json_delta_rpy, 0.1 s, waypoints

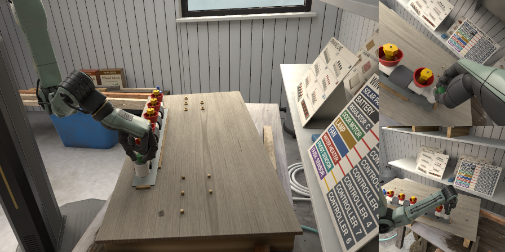R 352 -345 818, 2 3 -100, 97 -24 1, 13, tips 19 39 148, 30 70 150, 8 71 149, -14 51 68. Base. Camera 346 -1098 1264, 19 88 -44, 97 -24 -7

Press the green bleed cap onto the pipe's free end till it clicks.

{"arm": {"position": {"x": 0.0, "y": -0.1, "z": -3.0}, "grip": 0.00, "thumb": {"thumb_x": 4.1, "thumb_y": 33.3, "thumb_z": -13.7}, "index": {"index_x": -3.2, "index_y": -21.1, "index_z": -8.6}, "middle": {"middle_x": -0.6, "middle_y": -13.3, "middle_z": -6.7}, "ring": {"ring_x": 0.0, "ring_y": 0.4, "ring_z": -1.3}}, "base": {"forward": 0.1, "left": 0.0, "turn_left": 0.0}}
